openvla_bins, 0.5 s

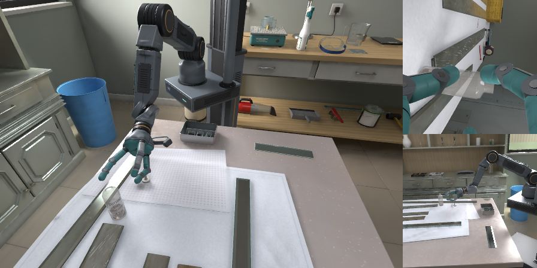R -192 116 597, 2 76 -65, -51 -55 -66, 66, tips 0 -21 146, 18 10 147, -71 41 146. Camera 546, 0 -81 -59

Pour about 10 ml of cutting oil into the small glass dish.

126 128 129 127 129 128 119 128 128 128 128 128 128 128 128 128
